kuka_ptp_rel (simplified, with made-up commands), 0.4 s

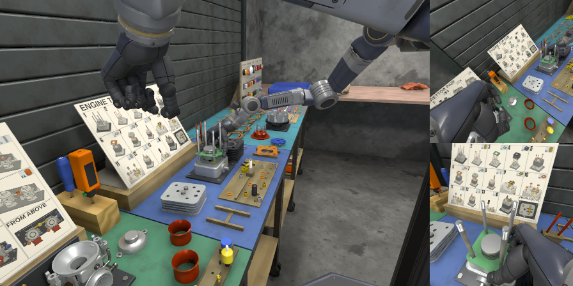R joints 32 41 -73 67 46 -36 37, 604 -46 72, 0 53 -85, 100 0 0, 56, tips 15 0 125, 15 99 126, 6 44 71, -10 40 63, -21 40 57. L joints 86 86 -70 80 106 -79 -22, 461 438 356, -6 -17 -98, -94 34 0, 8, tips 17 -31 106, 18 -63 107, 7 -44 74, -10 -40 66, -22 -39 59. Torso joints 675. Base. Camera 231 735 457, 39 -84 -37, -91 -41 -4

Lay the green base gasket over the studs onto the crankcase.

R: PTP_REL {A1 -0.39, A2 -0.53, A3 -0.03, A4 -1.50, A5 0.53, A6 1.35, A7 -1.14}
R: GRIP(41.7)
L: GRIP(7.2)
